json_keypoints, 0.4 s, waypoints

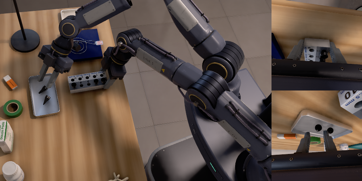R 605 -438 881, 57 32 -75, -50 87 0, 31. L 396 -392 861, 34 -5 -94, 15 99 0, 60. Camera 665 220 1941, -28 -42 -86, -91 39 11
{"right": {"points": [536.8, -476.6, 971.1, 618.2, -459.9, 880.8, 592.8, -415.4, 880.6]}, "left": {"points": [355.4, -385.5, 973.3, 402.0, -352.4, 860.5, 389.8, -431.1, 860.5]}}

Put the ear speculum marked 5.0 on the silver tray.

{"right": {"points": [543.4, -464.6, 1053.9, 609.0, -456.0, 950.6, 583.5, -411.4, 950.8]}, "left": {"points": [355.5, -384.3, 973.4, 401.9, -355.5, 860.5, 389.6, -427.5, 860.6]}}
